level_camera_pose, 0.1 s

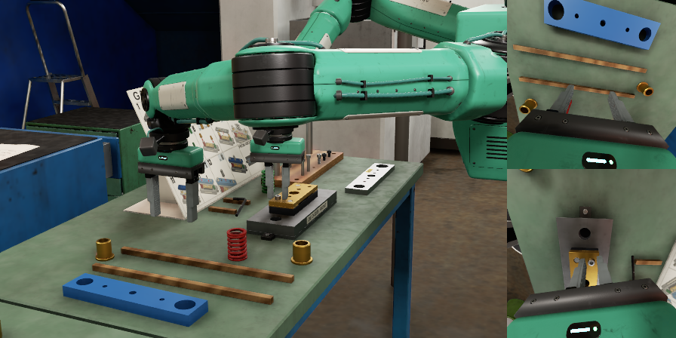R 41 440 1411, -1 100 -1, -97 -1 23, 21. L -156 392 1159, -1 100 0, -90 -1 43, 68. Base. Camera 513, -1 26 96, 100 3 0
R510610603499600499403499523021 L461598540499600500410499543068 B500500500

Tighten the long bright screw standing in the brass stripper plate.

R510610603499600499400499491021
